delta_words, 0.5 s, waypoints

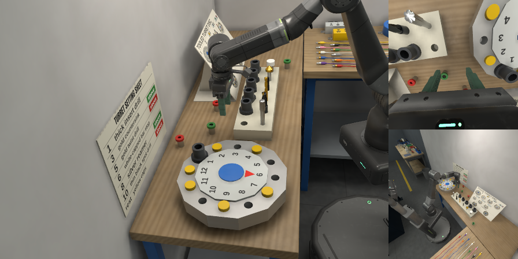R 12 730 1084, 0 100 0, -30 0 -95, 60. Base. Camera 895, -8 60 80, 99 13 0

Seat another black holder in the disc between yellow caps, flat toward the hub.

R right 72 down 25 away 107 ccw 2 B500500500
